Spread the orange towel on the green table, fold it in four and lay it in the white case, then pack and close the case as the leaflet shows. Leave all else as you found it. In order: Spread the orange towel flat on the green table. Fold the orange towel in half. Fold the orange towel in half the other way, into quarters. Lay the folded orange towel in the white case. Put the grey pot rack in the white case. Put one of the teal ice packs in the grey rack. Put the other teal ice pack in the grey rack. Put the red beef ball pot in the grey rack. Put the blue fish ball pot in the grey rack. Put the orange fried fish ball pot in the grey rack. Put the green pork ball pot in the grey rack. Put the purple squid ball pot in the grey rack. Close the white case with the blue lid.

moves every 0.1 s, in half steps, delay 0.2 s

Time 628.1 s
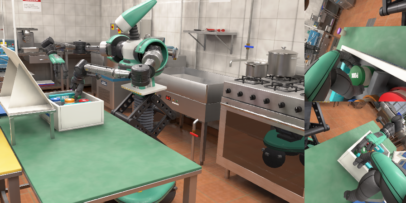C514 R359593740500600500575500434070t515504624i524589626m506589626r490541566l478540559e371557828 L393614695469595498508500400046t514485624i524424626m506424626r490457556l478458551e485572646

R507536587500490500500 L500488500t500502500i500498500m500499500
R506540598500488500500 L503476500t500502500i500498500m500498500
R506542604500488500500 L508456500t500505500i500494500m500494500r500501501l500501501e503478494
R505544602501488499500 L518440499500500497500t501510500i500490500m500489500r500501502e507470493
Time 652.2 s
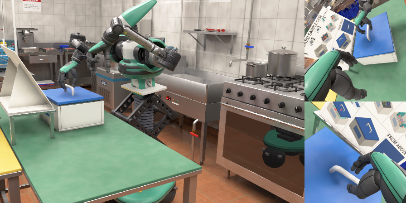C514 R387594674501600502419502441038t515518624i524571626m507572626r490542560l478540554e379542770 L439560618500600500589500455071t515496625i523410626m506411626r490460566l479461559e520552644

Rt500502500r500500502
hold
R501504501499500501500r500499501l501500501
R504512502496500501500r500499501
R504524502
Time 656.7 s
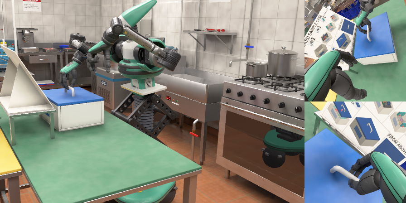C514 R388595674500600500419500441009t516532624i525556625m507556625r490540561l479540555e379542770 L439560618500600500589500455071t515496625i523410626m506411626r490460566l479461559e520552644

hold
Rt501516495i497492497m499493497l500500499
R501496501t500506499i499497499m500497499r500499500
R501500501t500499500i500501500m501500500r500499501l500500501
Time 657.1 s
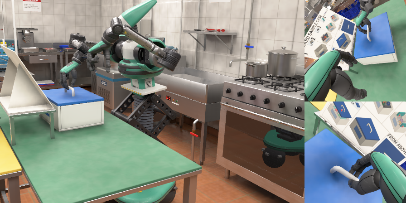C514 R388595674500600500419500441009t515532624i524556626m506556625r490541558l479540552e379542770 L439560618500600500589500455071t515496625i523410626m506411626r490460566l479461559e520552644

Ri501501500m501501500
R501498501t500499499i501502499m501502499r500500501
R501494501t500498500i500502500m500502499e501490501
R500490500t500495500i500506500m500506499r500500501l500500501
R500484500t500491500i499512500m500512500r500500502l501499502
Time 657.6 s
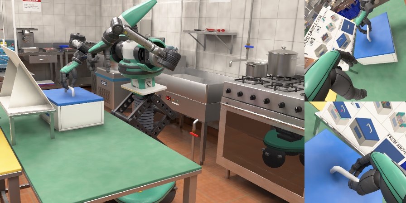C514 R388594674500600500419500441013t515530624i525558625m508558625r490540559l478540553e379542770 L439560618500600500589500455071t515496625i523410626m506411626r490460566l479461559e520552644

R500476500t500487500i499516500m499516501l501499504
R503458503t500484500i499517500m499518501r500500502
R504438504t500483500i500517500m499518500r500500502l500500504
R510416507t500486500i500514500m500514500r500500502l500500502
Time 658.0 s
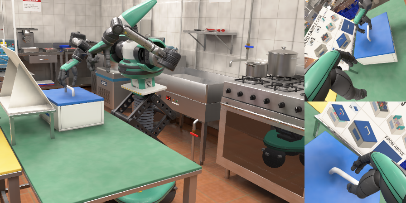C514 R388590674500600500419500441038t515519625i524573626m507572625r490540561l479539556e380540770 L439560618500600500589500455071t515496625i523410626m506411626r490460566l479461559e520552644

R517406512t500493500r500500502l500500502e512454508
R522412515r500500502
R523426516r500500502
R518446513r500500502
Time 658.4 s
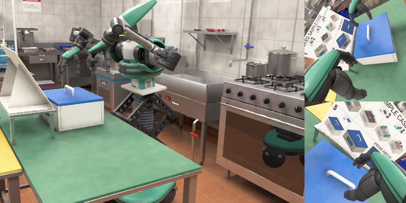C514 R391573676500600500419500441070t515504625i524589626m507588626r490540564l479539559e381533771 L439560618500600500589500455071t515496625i523410626m506411626r490460566l479461559e520552644

R511466509
R506484503
hold
hold
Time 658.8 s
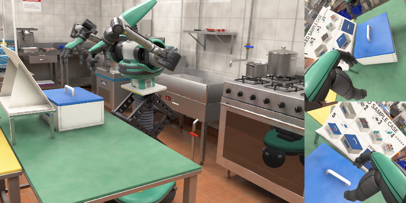C514 R394563678500600500419500441070t515504625i524589626m507589626r490540566l479539560e383528772 L439560618500600500589500455071t515496625i523410626m506411626r490460566l479461559e520552644

hold
hold
hold
hold
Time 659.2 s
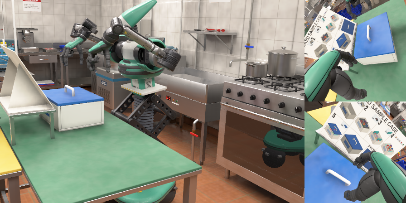C514 R394563678500600500419500441070t515504625i524589626m507589626r490540566l479539560e383528772 L439560618500600500589500455071t515496625i523410626m506411626r490460566l479461559e520552644

hold
hold
hold
hold
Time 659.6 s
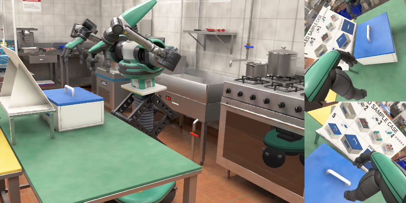C514 R394563678500600500419500441070t515504625i524589626m507589626r490540566l479539560e383528772 L439560618500600500589500455071t515496625i523410626m506411626r490460566l479461559e520552644

done
